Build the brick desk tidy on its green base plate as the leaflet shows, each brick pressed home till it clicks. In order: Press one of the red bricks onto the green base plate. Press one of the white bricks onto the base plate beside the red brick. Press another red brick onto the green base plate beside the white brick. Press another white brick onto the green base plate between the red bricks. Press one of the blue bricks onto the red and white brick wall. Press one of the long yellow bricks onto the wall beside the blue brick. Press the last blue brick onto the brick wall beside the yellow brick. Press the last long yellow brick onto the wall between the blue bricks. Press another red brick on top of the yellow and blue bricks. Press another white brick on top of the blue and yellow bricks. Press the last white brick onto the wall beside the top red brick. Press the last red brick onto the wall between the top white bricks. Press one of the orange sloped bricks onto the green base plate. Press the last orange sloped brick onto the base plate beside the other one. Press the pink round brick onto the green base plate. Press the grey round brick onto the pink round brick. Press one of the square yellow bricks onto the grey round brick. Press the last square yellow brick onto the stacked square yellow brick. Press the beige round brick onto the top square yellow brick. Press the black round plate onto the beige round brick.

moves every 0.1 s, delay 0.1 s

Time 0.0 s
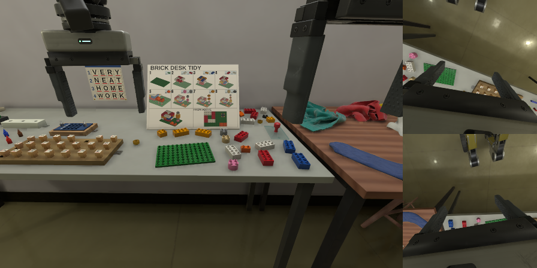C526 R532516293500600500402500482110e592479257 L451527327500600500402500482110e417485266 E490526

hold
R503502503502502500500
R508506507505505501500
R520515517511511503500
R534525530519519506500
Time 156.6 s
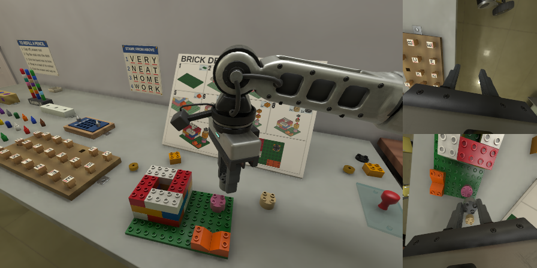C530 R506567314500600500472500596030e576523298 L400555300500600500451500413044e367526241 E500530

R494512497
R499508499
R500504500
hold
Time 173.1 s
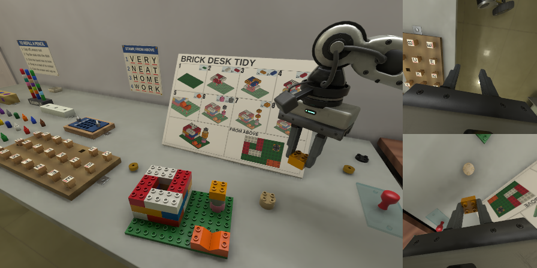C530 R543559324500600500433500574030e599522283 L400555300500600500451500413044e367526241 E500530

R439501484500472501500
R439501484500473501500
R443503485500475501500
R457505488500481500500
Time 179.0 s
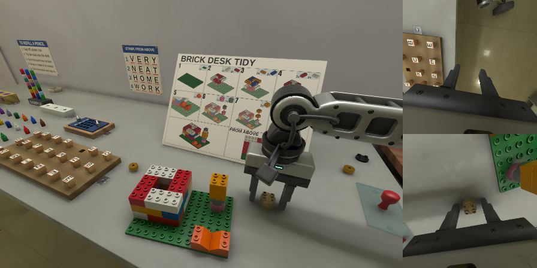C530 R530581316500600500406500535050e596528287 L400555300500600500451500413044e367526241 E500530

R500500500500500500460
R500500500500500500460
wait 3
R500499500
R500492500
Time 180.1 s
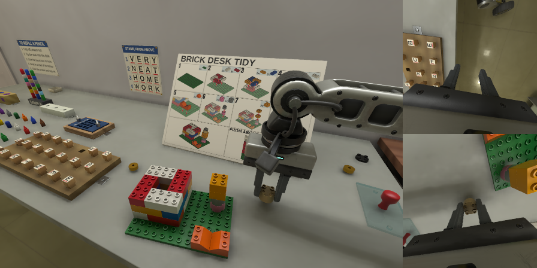C530 R528573316500600500406500534029e594525288 L400555300500600500451500413044e367526241 E500530

R461459496500494500500
R459477496500494500500
R461492497500494500500
R470502498500496500500
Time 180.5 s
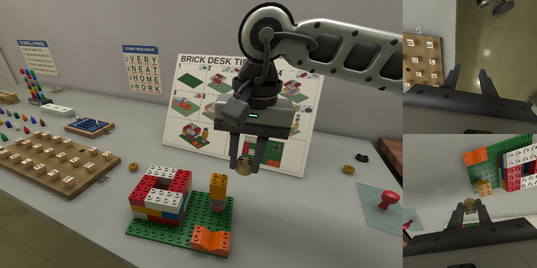C530 R512555314500600500403500526029e580515294 L400555300500600500451500413044e367526241 E500530

R481505499500497500500
R491506499
R497506500e500499500
hold
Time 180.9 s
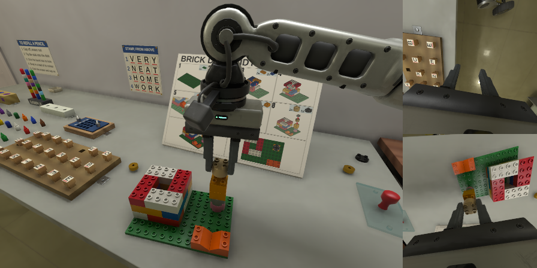C530 R503556313500600500402500521029e572515297 L400555300500600500451500413044e367526241 E500530

R501501500
hold
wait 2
R500500499500501500500
R499501498
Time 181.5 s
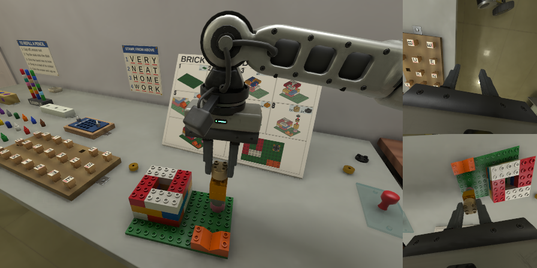C530 R503557313500600500402500521029e572515297 L400555300500600500451500413044e367526241 E500530

R499502498500501500500
R500504499
R500504500
R500505500
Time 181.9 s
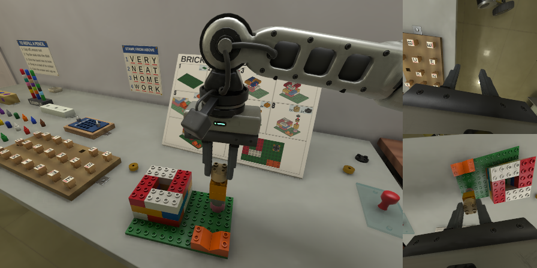C530 R503558313500600500403500523029e572515297 L400555300500600500451500413044e367526241 E500530

R500507500
R500510500
R500513500
R500513500
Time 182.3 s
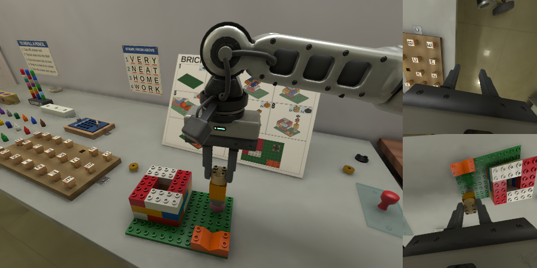C530 R503560313500600500403500523029e572516298 L400555300500600500451500413044e367526241 E500530

R500515500
R500514500
R500509500
R500504500
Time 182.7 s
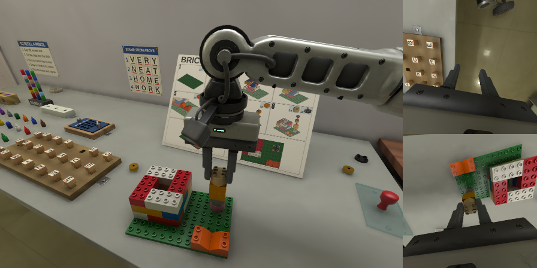C530 R503560313501600501403500523029e572516298 L400555300500600500451500413044e367526241 E500530

R500502500
R500500500
hold
hold
R500500500500500500521
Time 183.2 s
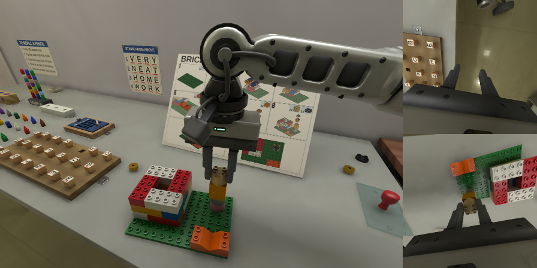C530 R503560313500600500403500523029e572516297 L400555300500600500451500413044e367526241 E500530

hold
hold
hold
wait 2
R501497500
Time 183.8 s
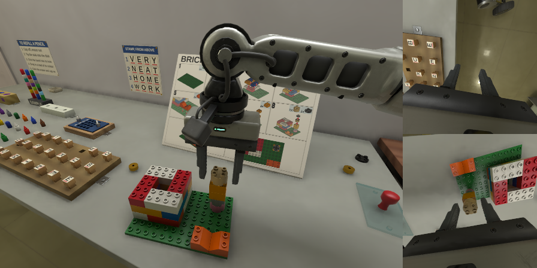C530 R503560313500600500403500523050e572516297 L400555300500600500451500413044e367526241 E500530

R502492500
R511485501500504500500
R526478501500509500500
R543480502500514500500
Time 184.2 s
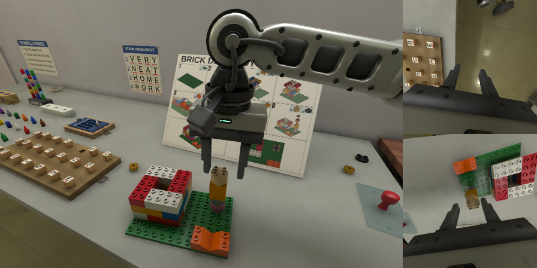C530 R506556313500600500404500527050e574515297 L400555300500600500451500413044e367526241 E500530

R555489504500518500500
R561496507500520500500
R562499510500521500500e543504471
R562500512500521500500e538498468
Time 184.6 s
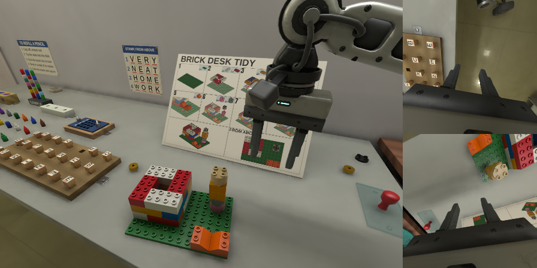C530 R530551315500600500414500551050e591515288 L400555300500600500451500413044e367526241 E500530

R561500514500521499500e532499470
R560500517500521499500e525504475
R559501520500521500500e519506480
R558501522500521500500
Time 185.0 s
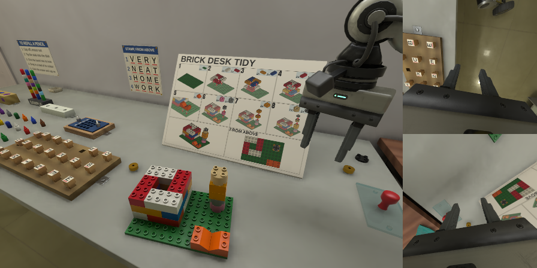C530 R556551322500600500434500575050e605516276 L400555300500600500451500413044e367526241 E500530

R558501525500520499500
R557505528500520499500
R555511530500521499500
R554519532500521500500
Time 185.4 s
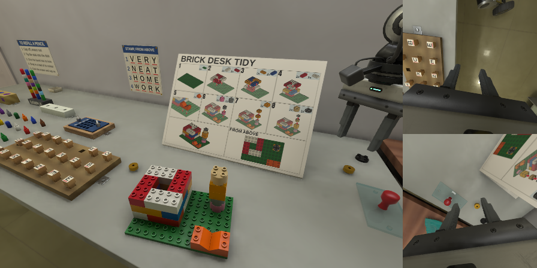C530 R580552333499600500460500592050e610519271 L400555300500600500451500413044e367526241 E500530

R552526535500520500500
R547529535501519499500
R540527533501517499500
R535525530501515499500
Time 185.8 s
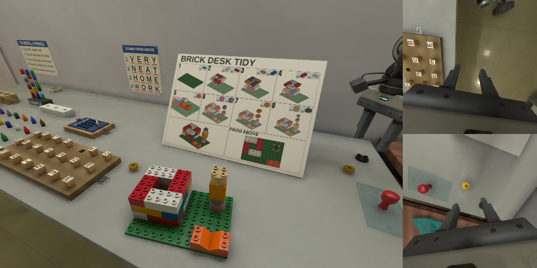C530 R602563347499600500489500599050e607522276 L400555300500600500451500413044e367526241 E500530

R527524525500512499500
R519524519500509499500
R509518512
R502511506501501499500
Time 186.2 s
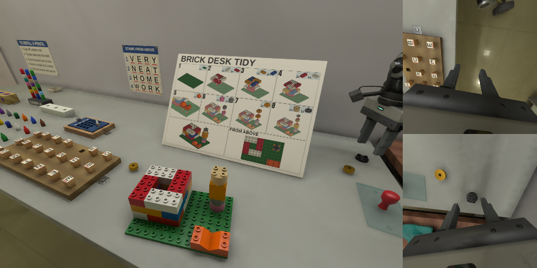C530 R613573356499600499506501600050e598526286 L400555300500600500451500413044e367526241 E500530

hold
hold
R500500501
hold
hold
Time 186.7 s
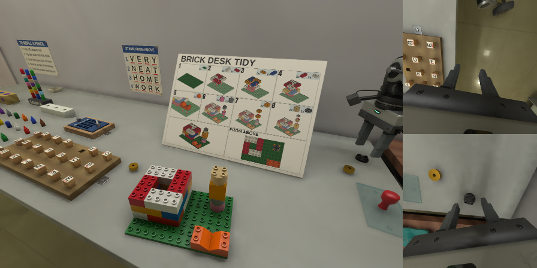C530 R613574357500600500506500600050e596527287 L400555300500600500451500413044e367526241 E500530

R499511500
R500521499
R501520499
R500513500
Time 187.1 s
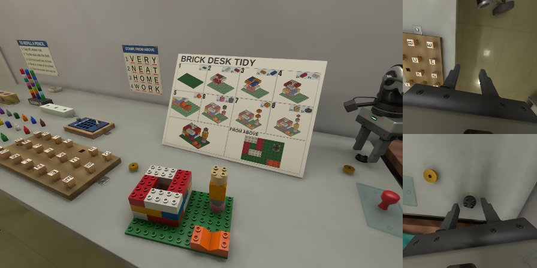C530 R613580356500600500506500600050e597529286 L400555300500600500451500413044e367526241 E500530

hold
R500502500
R500500500
hold
R500500500500500500460
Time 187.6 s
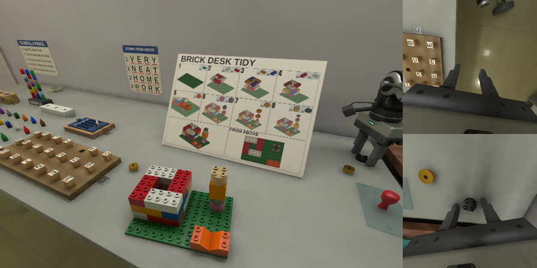C530 R613582357500600500505500600050e598530286 L400555300500600500451500413044e367526241 E500530

R500500500500500500460
R500500500500500500460
R500500500500500500490
R500500500500500500490
R500500500500500500490
R500499500
R499494500
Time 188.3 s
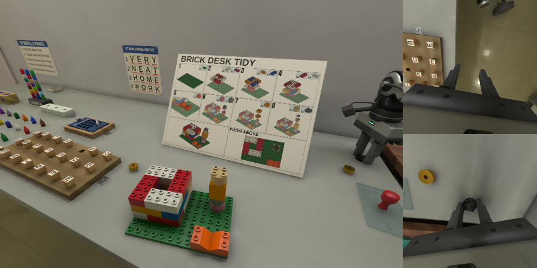C530 R613582357500600500505500600030e598530286 L400555300500600500451500413044e367526241 E500530

R497485499500498500500
R486469495500493500500
R474454490500487500500
R463445485500481500500e510475485
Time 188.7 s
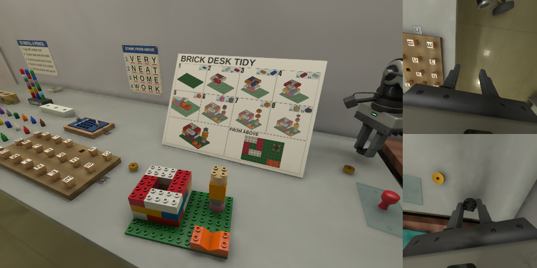C530 R609573355500600500498500600030e599527285 L400555300500600500451500413044e367526241 E500530

R457444482500478500500e506473488
R454444481499477501500
R453446481499476501500
R452458482499476500500e493476496
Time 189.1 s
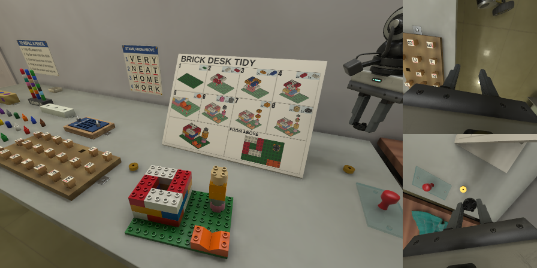C530 R591549348500600501467499594030e602517280 L400555300500600500451500413044e367526241 E500530

R452472482499476500500e493475495
R452486482499476500500e495483496
R452496482499476501500e495491500
R453500482499476501500e495497503
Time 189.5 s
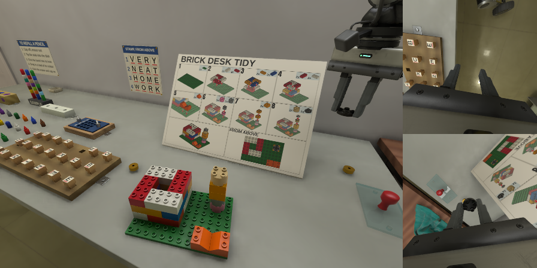C530 R570539340501600500436500577030e599508278 L400555300500600500451500413044e367526241 E500530

R453500482500476501500e493498505
R453500482500477500500e490497507
R453500482500477500500e487496509
R453500482499476501500e485495510
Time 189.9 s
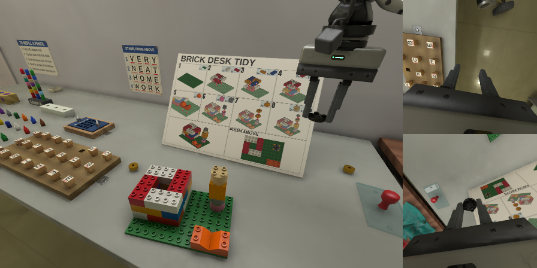C530 R550538332501600500414500551030e596506280 L400555300500600500451500413044e367526241 E500530

R453501482499476501500
R453501482500477500500
R453502482500477500500
R453507482500477500500
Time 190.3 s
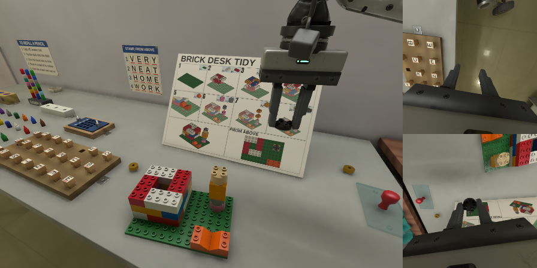C530 R530539324500600500402500518030e589504285 L400555300500600500451500413044e367526241 E500530

R454513482500476501500
R454520482500477501500e475502514
R457525483499478500500e474504514
R467525487499484500500
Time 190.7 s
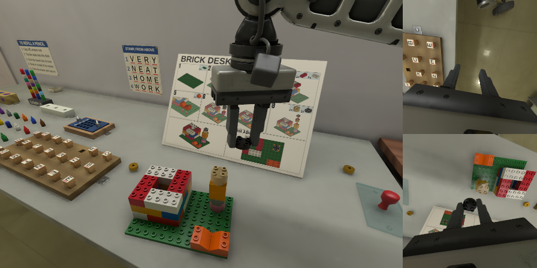C530 R510545316500600500401500483030e578504291 L400555300500600500451500413044e367526241 E500530

R480522493500490501500
R491514497500495501500
R497508499
hold
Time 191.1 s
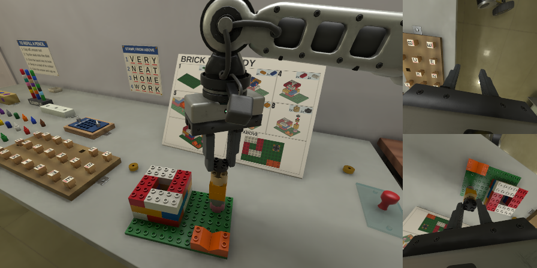C530 R503553313500600500405500470030e572507294 L400555300500600500451500413044e367526241 E500530

hold
hold
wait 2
R501502501
R501504501500499500500
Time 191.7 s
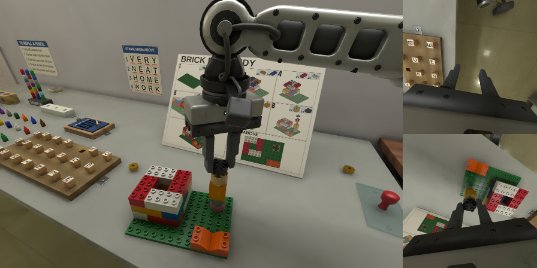C530 R503554313500600500405500470030e572508295 L400555300500600500451500413044e367526241 E500530

R501506500
R500506500
R500507500
R500509500
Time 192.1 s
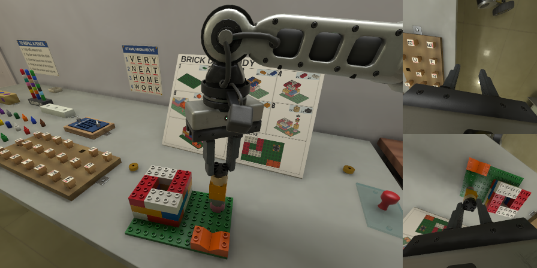C530 R503556313500600500405500469030e572509295 L400555300500600500451500413044e367526241 E500530

R500512500
R500516500
R500517500
R500514500
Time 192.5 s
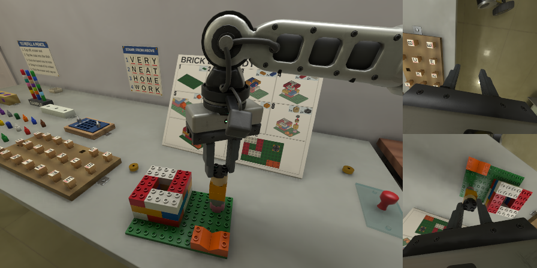C530 R503557314499600501405500470031e573510295 L400555300500600500451500413044e367526241 E500530

R500509500
R500504500
R500501500
R500500500
hold
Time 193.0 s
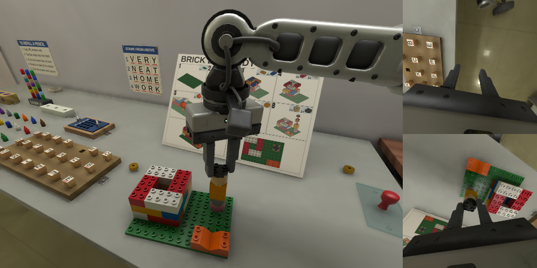C530 R503557313500600500405500470030e573510295 L400555300500600500451500413044e367526241 E500530

hold
R500499500500500500520
hold
hold
R500500500
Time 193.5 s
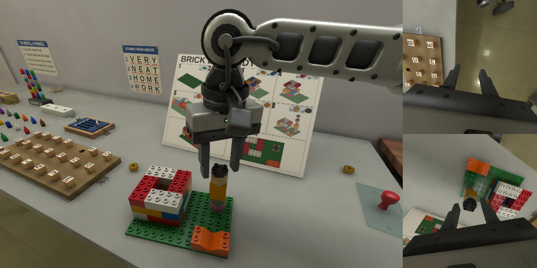C530 R503557313500600500405500469050e572509295 L400555300500600500451500413044e367526241 E500530

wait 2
R500499500
R501495499
R504487498
R517472494
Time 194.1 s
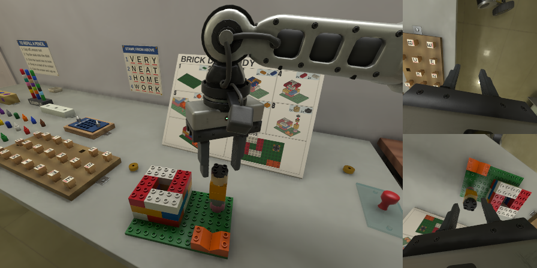C530 R503555313500600500405500469050e573509295 L400555300500600500451500413044e367526241 E500530

R531462489e525484482
R545465484e537487476
R553475481e544496473
R556487480e546505472
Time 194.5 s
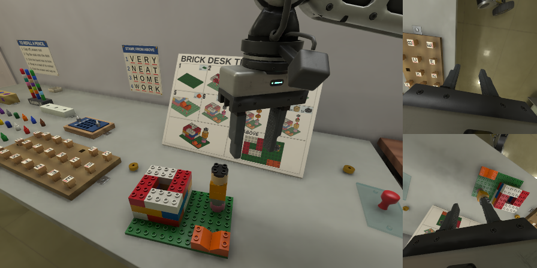C530 R518541308499600500405500469050e583504288 L400555300500600500451500413044e367526241 E500530

R552496481e543507469
R538501486e531502472
R522501492e517500482
R510501497
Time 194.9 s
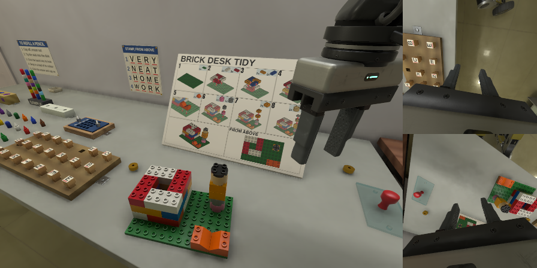C530 R537539301499600500405499469050e600505276 L400555300500600500451500413044e367526241 E500530

R503501499
hold
hold
hold
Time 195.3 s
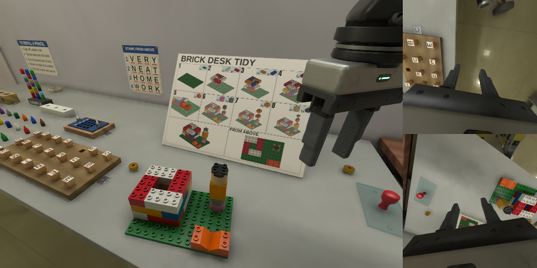C530 R538539301500600500405500469050e602506274 L400555300500600500451500413044e367526241 E500530

hold
hold
hold
hold
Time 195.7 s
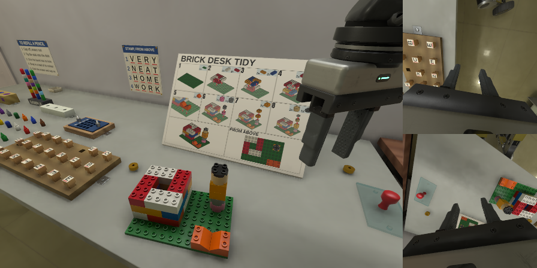C530 R538539301500600500405500469050e602506274 L400555300500600500451500413044e367526241 E500530

hold
hold
hold
hold
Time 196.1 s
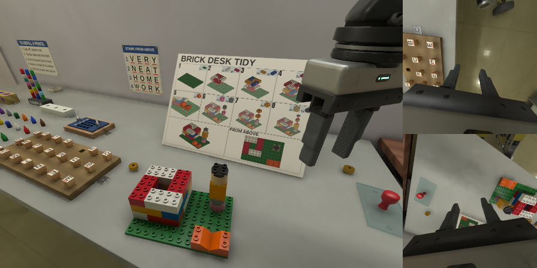C530 R538539301500600500405500469050e602506274 L400555300500600500451500413044e367526241 E500530

done
